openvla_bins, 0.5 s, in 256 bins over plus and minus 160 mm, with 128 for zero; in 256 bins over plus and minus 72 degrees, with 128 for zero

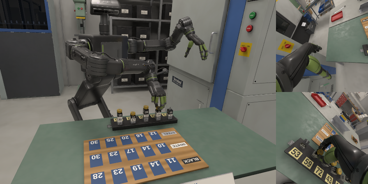R 110 78 907, -3 94 34, 44 32 -84, 18, tips 15 29 124, 24 62 125, 7 63 125, -10 43 56, -22 42 51. L 349 -218 1050, -4 94 34, -71 -26 65, 96, tips 15 12 123, 21 -106 124, 4 -106 125, -13 -107 122, -28 -104 102. Base. Camera 480, 3 -94 -34

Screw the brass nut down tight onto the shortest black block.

128 128 129 127 164 140 69 127 111 132 129 137 130 128 136 130 128 128 128 128 128 128 128 128 128 128 128 128 255 128 128 128 128 128 128 128 128 128 128 128 128 128 128 128 128 128 128
